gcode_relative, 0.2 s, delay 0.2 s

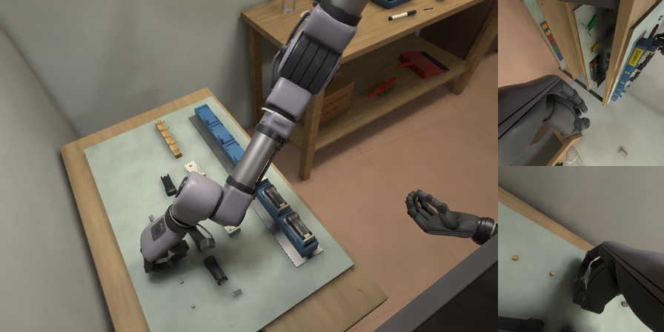R 432 -565 19, 0 0 -100, 66 -75 1, 0, tips 16 35 107, 22 56 108, 5 44 71, -11 40 63, -27 38 57. L 100 -61 41, -45 -80 40, -11 50 86, 10, tips 15 -34 124, 22 -59 125, 5 -59 125, -12 -60 122, -31 -61 110. Base. Camera 614 -269 707, -57 -25 -78, -34 94 -5

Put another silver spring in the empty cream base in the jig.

T1 G91 G1 X-9.3 Y2.8 Z34.9
T1 M100 (thumb) -0.3 1.0 -0.2
T1 M100 (index) -0.6 -1.1 -0.1
T1 M100 (middle) 0.0 0.1 -1.8
T1 M100 (ring) -0.1 0.5 -2.7
T1 M100 (little) 0.0 0.0 -1.0
T2 G91 G1 X0.0 Y0.0 Z0.0 A0.0 B0.0 C0.0 S9.6
